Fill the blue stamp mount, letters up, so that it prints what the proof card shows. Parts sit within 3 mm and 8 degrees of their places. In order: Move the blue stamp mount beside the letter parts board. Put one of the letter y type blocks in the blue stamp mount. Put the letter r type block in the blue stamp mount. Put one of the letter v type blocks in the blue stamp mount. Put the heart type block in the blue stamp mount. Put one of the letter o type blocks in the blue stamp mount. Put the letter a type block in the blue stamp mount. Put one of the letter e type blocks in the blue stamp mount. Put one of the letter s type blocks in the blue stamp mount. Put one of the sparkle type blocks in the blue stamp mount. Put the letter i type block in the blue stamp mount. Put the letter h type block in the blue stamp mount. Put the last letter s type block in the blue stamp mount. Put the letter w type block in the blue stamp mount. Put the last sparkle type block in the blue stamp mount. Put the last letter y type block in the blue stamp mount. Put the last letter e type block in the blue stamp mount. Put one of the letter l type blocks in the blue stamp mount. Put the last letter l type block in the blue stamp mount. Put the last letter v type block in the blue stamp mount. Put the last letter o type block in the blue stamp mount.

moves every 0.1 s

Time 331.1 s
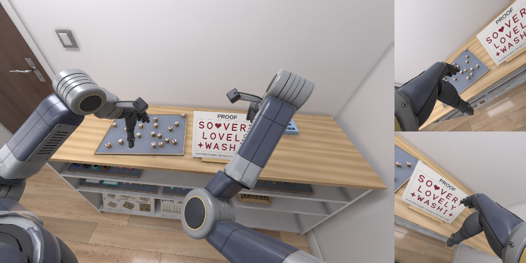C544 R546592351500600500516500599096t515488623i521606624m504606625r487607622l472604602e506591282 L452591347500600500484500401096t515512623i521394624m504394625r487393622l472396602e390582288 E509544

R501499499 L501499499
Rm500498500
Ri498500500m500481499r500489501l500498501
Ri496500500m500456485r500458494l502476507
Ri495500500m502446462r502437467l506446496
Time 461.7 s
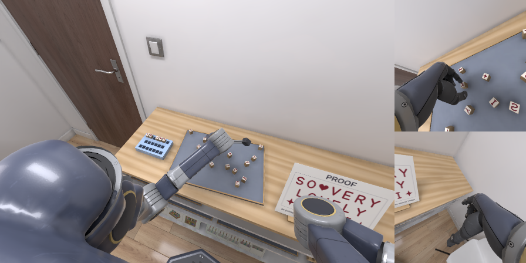C547 R634610235500600500598500519072t515488623i515606624m506544575r490540566l478539560e567600273 L527656364499600500500500400013t515473625i515433626m507457574r490460566l479461559e464629296 E532547

L560501479500491499500
L558500480500491499500e542481524
L554500481500492499500e544479519
L542504485500494499500
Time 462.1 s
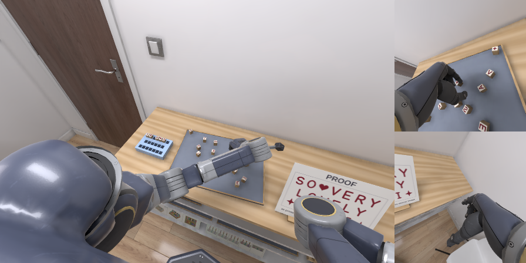C547 R634610235500600500598500519072t515488623i515606624m506544575r490540566l478539560e567600273 L549657357499600501513501401013t515473625i515433626m507457574r490460566l479461559e482621306 E532547

L525510490500496499500
L511510495
L503505498
L499501500499500500500
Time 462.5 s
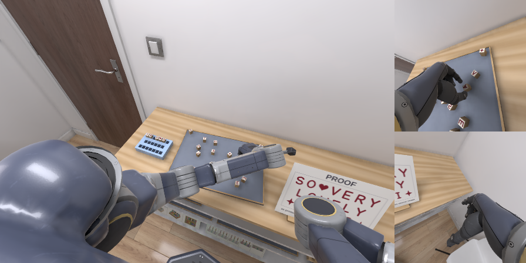C547 R634610235500600500598500519072t515488623i515606624m506544575r490540566l478539560e567600273 L560660353500600501518501402013t515473625i515433626m507457574r490460566l479461559e488618306 E532547

L499499500
L499499499500500500500
hold
hold
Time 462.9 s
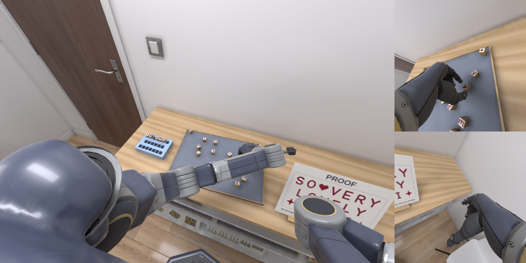C547 R634610235500600500598500519072t515488623i515606624m506544575r490540566l478539560e567600273 L559660353500600500518500402013t515473625i515433626m507457574r490460566l479461559e488618306 E532547

L499499500
hold
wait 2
L500505501t500501500
L500511502
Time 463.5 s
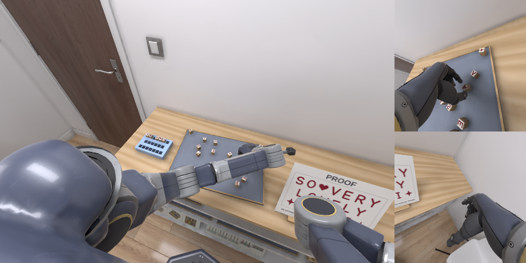C547 R634610235500600500598500519072t515488623i515606624m506544575r490540566l478539560e567600273 L560662354500600500518500402013t515473625i515433626m507457574r490460566l479461559e488618306 E532547

L499514501500499499500
L499513500
L499507499500500500500
hold
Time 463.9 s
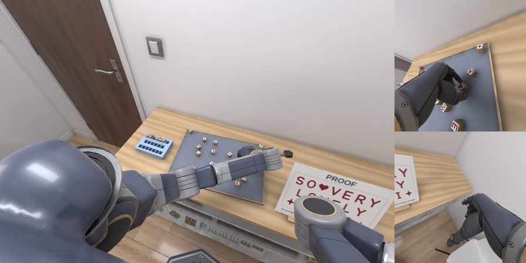C547 R634610235500600500598500519072t515488623i515606624m506544575r490540566l478539560e567600273 L560666354500600500519500402014t515474625i515433626m507457574r490460566l479461559e488619305 E532547

L499499500
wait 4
L498499500
hold
hold
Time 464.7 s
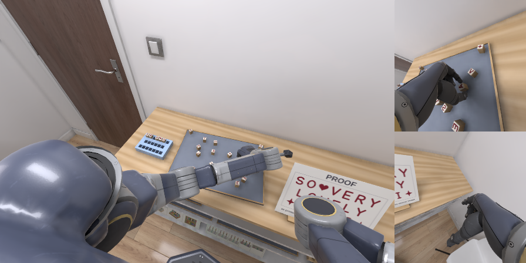C547 R634610235500600500598500519072t515488623i515606624m506544575r490540566l478539560e567600273 L560666354500600500518500402014t515474625i515433626m507457574r490460566l479461559e488619306 E532547

hold
Lt500494500i501508500
hold
Lt500494500i501508500
Lt500495500i501508500
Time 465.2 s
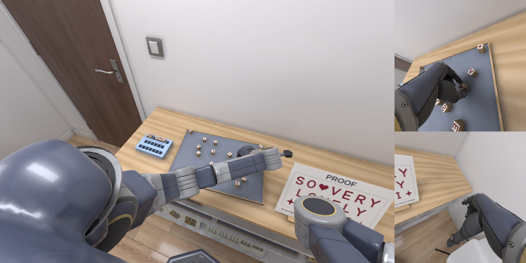C547 R634610235500600500598500519072t515488623i515606624m506544575r490540566l478539560e567600273 L560666354500600500518500402005t515469625i516440626m507457574r490460566l479461559e488619306 E532547

Lt501497499i501505498
Lt501493497i502509496m500500498r500499498l500499498
L499495499t501492497i501508496m500500497r500500497l501500497
L499486500t501490497i501509497m500500497l501499497
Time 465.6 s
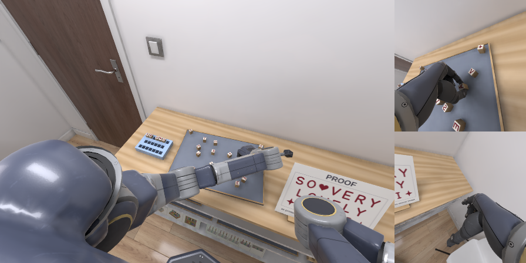C547 R634610235500600500598500519072t515488623i515606624m506544575r490540566l478539560e567600273 L559665354500600500518500402004t515469624i516442626m507457572r490460563l479461557e488619306 E532547

L495474501500502500500t501491498m500500497r500500497l501499497
L488466501500506500500m500500497r500500497
L473472503500513500500
L456486506500522500500m500500497r500500497l500500498e451519491
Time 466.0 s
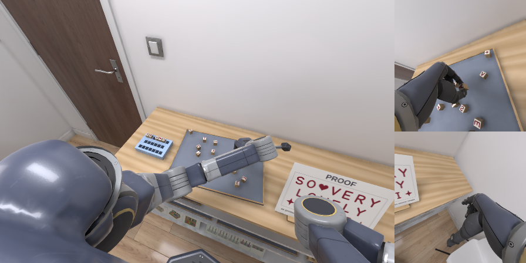C547 R634610235500600500598500519072t515488623i515606624m506544575r490540566l478539560e566600273 L554654355500600500508500400004t515468624i516442626m507456569r491460561l479460555e482621306 E532547

L445497508500528500500e442523479
L443500508500530500500m500500497r499499498l500499498
L443500507500531500500
L444499508500530500500
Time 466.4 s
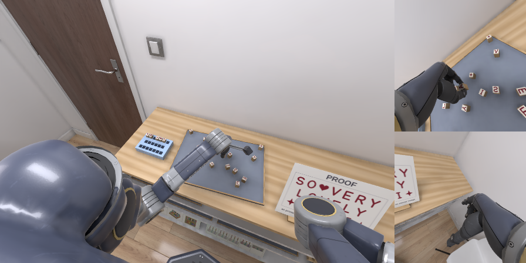C547 R634610235500600500598500519072t515488623i515606624m506544575r490540566l478539560e567600273 L528653359501600500460500408004t515468624i516442626m507456565r490459558l479459552e460630293 E532547

L444499509500530500500m500499499r500498499
L443499509500530501500
L443500509501530501500
L443500509501531500500
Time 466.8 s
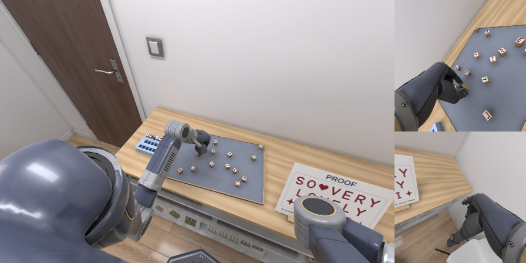C547 R634610235500600500598500519072t515488623i515606624m506544575r490540566l478539560e567600273 L506653363500600500428500430005t515468624i516442626m507455565r490458557l479459552e453632284 E532547

L443500508500531500500e478493515
L443499508500531501500
L444499508500530501500
L445499508500530500500
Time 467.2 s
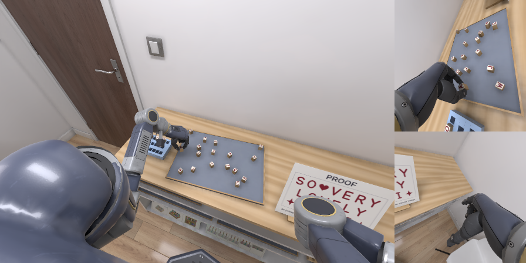C547 R634610235500600500598500519072t515488623i515606624m506544575r490540566l478539560e567600273 L478653367500600500403500475005t515468624i516442626m507455565r490457557l479459552e443628292 E532547

L444499508500531500500
L444499508500531500500
L447499507500529500500
L451499506500526500500
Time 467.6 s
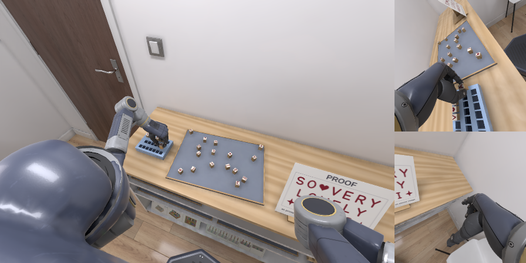C547 R634610235500600500598500519072t515488623i515606624m506544575r490540566l478539560e567600273 L455653371501600500402501519005t515468624i516442626m507455565r490457557l479459552e431618304 E532547

L461501505500521501500
L475506503500514501500
L488507501500508501500
L496503500
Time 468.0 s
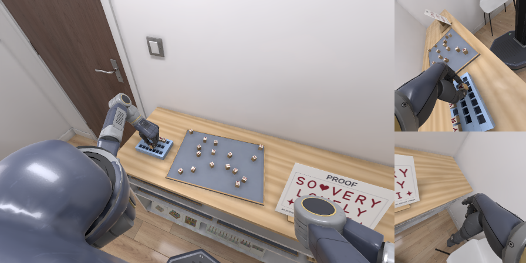C547 R634610235500600500598500519072t515488623i515606624m506544575r490540566l478539560e567600273 L445655372500600500407500537005t515468624i516442626m507455565r490457557l479459552e427610311 E532547

hold
L500500498
hold
hold
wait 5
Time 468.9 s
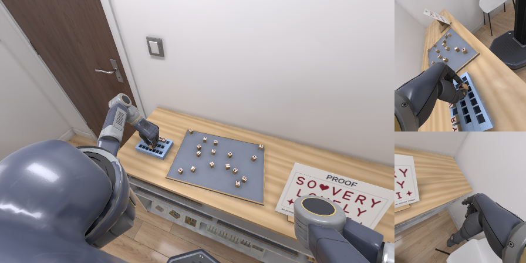C547 R634610235500600500598500519072t515488623i515606624m506544575r490540566l478539560e567600273 L445655372500600500407500537005t515468624i516442626m507455565r490457557l479459552e427610311 E532547

L502499498
hold
hold
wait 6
L500502499500499500500
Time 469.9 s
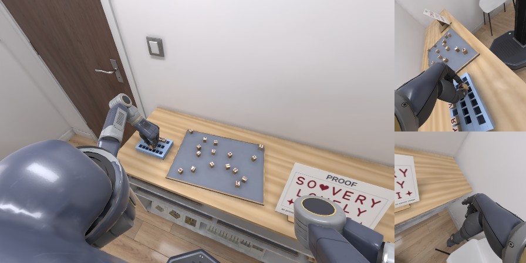C547 R634610235500600500598500519072t515488623i515606624m506544575r490540566l478539560e567600273 L445655372500600500407500537005t515468624i516442626m507455565r490457557l479459552e427610311 E532547

L500506499
L501509499
L501509499501499500500
L501507499
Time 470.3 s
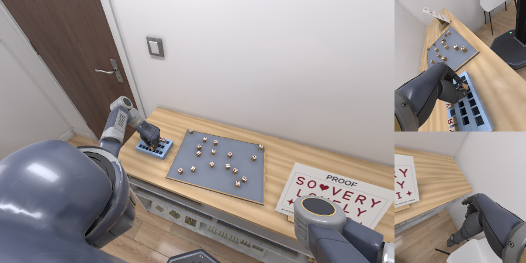C547 R634610235500600500598500519072t515488623i515606624m506544575r490540566l478539560e567600273 L445659372500600500406500535005t515468624i516442626m507455565r490457557l479459552e428611310 E532547

L500506499500500500500
L500505499
L500504499e498498501
L500503499
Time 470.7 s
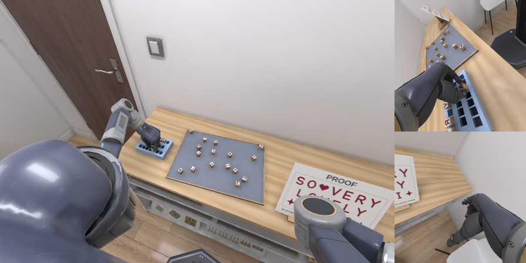C547 R634610235500600500598500519072t515488623i515606624m506544575r490540566l478539560e567600273 L445662372500600500406500535005t515468624i516442626m507455565r490457557l479459552e428611311 E532547

L500502499
hold
hold
hold
Lt500496499i501504499
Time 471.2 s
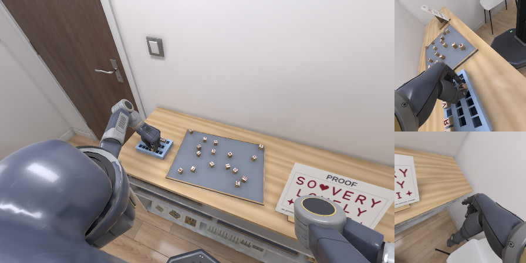C547 R634610235500600500598500519072t515488623i515606624m506544575r490540566l478539560e567600273 L445662372500600500406500535005t515468624i516442626m507455565r490457557l479459552e428611311 E532547

Lt500499500i500501500
Lt500502500i500499500
Lt500503500i499498500
Lt500504500i499496500
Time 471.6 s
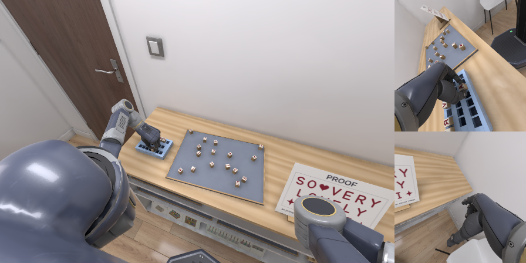C547 R634610235500600500598500519072t515488623i515606624m506544575r490540566l478539560e567600273 L445662372500600500406500535008t515471625i515440626m507455565r490457557l479459552e428611311 E532547

Lt500505500i499493500m500500502r500500502l500501502
Lt500502500m500499504r500500503
Lt500499500i500497499m499501506r500500504l500501505
Lm499501505r500502505l500501504
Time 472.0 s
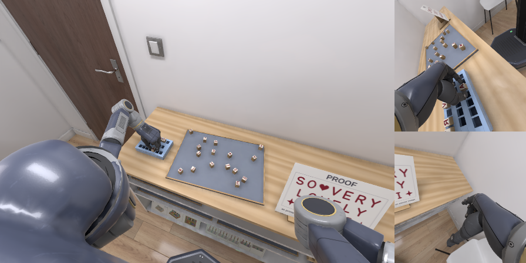C547 R634610235500600500598500519072t515488623i515606624m506544575r490540566l478539560e567600273 L445662372500600500406500535013t515473625i515434625m506456570r490458561l478460556e428611311 E532547

Lt500499500m500500502l500501504
L500494498m500500502r500502503
L501484498m500500502r500500502
L509479496500493500500m500501503r500500502l501500501
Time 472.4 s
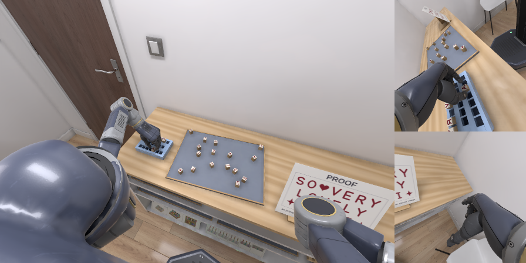C547 R634610235500600500598500519072t515488623i515606624m506544575r490540566l478539560e567600273 L446658372500600500406500534013t515473625i515434625m506456573r490460565l478461559e427611310 E532547

L522482491500483500500m500500502
L533489486500475500500
L538496484500470500500
L540499484500468500500
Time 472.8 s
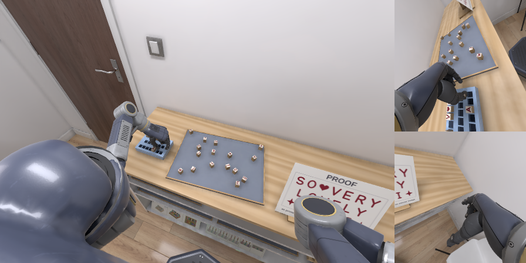C547 R634610235500600500598500519072t515488623i515606624m506544575r490540566l478539560e567600273 L460655367500600500400500496012t515473625i515434625m506456574r490460566l479461560e433621299 E532547

L541500484500468500500
L542500485500468500500
L542500484500469499500
L541500484500469499500
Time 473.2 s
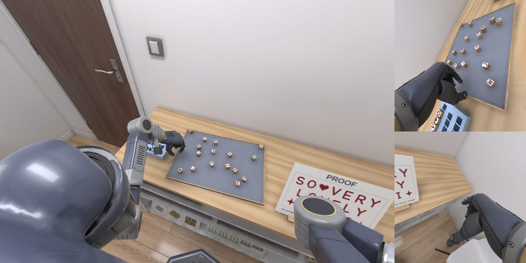C547 R634610235500600500598500519072t515488623i515606624m506544575r490540566l478539560e567600273 L478655360500600500413500450013t515473625i515434625m506456574r490460566l479461560e447632282 E532547

L541500484500468500500
L541500484500468500500
L541500484500468500500
L540500484500468500500
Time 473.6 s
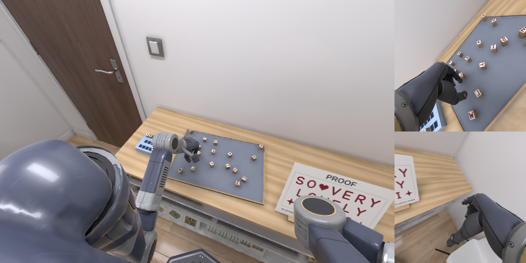C547 R634610235500600500598500519072t515488623i515606624m506544575r490540566l478539560e567600273 L494655355500600499442500419013t515473625i515434625m506456574r490460566l479461560e459635267 E532547

L540500485500468500500
L540501485500469500500
L539501486500469500500
L538501486500468500500e490495553
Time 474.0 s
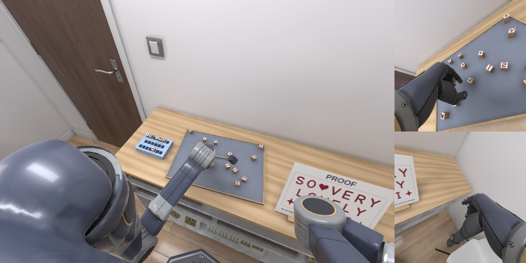C547 R634610235500600500598500519072t515488623i515606624m506544575r490540566l478539560e567600274 L514656347500600499490499401013t515473625i515434625m506456574r490460566l479461560e457634270 E532547

L538500486500468500500
L538500486500467500500
L540500486500467500500
L538499486500470499500
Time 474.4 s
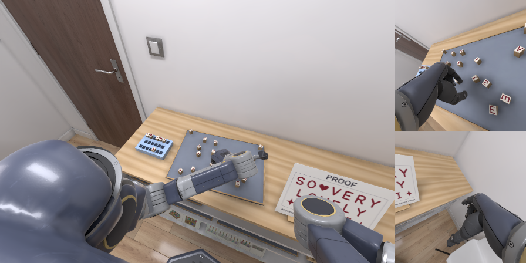C547 R634610235500600500598500519072t515488623i515606624m506544575r490540566l478539560e567600273 L531656342500600500537500407013t515473625i515434625m506456574r490460566l479461560e465629296 E532547

L532499486500476499500
L527499488500479499500
L524498491500481499500e541492494
L521499492500484499500e541498475
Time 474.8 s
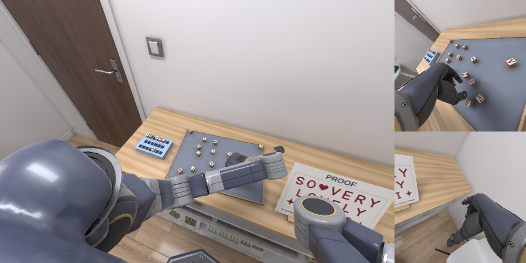C547 R634610235500600500598500519072t515488623i515606624m506544575r490540566l478539560e567600273 L543656338501600501564500423013t515473625i515434625m506456574r490460566l479461560e484623301 E532547

L518501492500486500500e537498470
L516501493500487500500e534494475
L515503493500487500500e530491481
L513508493500489500500e523491487
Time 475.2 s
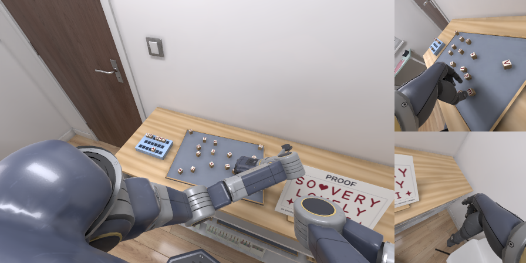C547 R634610235500600500598500519072t515488623i515606624m506544575r490540566l478539560e566600273 L550657334500600500578500438013t515473625i515434625m506456574r490460566l479461560e499621290 E532547

L509511495500492500500
L504507498
L500502499500499499500
hold
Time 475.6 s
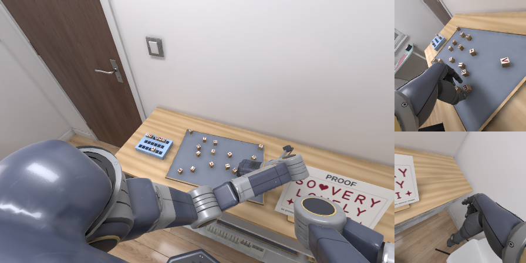C547 R634610235500600500598500519072t515488623i515606624m506544575r490540566l478539560e567600273 L552660333500600500581500442013t515473625i515434625m506456574r490460566l479461560e503619288 E532547

hold
L499499500
hold
L499499501
L498499502
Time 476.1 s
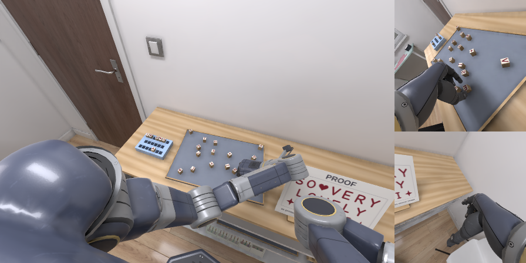C547 R634610235500600500598500519072t515488623i515606624m506544575r490540566l478539560e567600273 L552660334500600500581500442013t515473625i515434625m506456574r490460566l479461560e502619288 E532547

hold
hold
L499500499
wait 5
L498499499
hold
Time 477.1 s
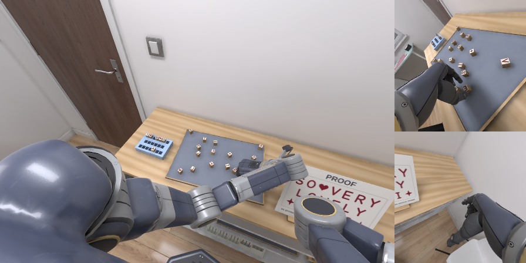C547 R634610235500600500598500519072t515488623i515606624m506544575r490540566l478539560e567600273 L552660334500600500581500442013t515473625i515434625m506456574r490460566l479461560e502619288 E532547

hold
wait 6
L499506499t500501500i500499500
L500513499500499500500
L500515499
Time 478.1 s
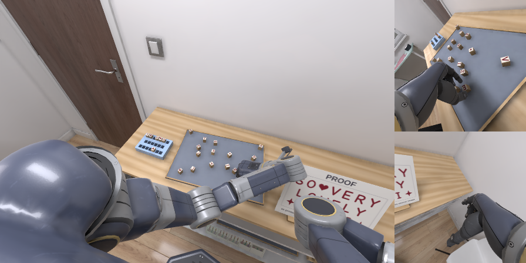C547 R634610235500600500598500519072t515488623i515606624m506544575r490540566l478539560e567600273 L552663334500600500582500442014t515473625i515433625m506456574r490460566l479461560e502619288 E532547

L500512500
L499507500
hold
L498500499
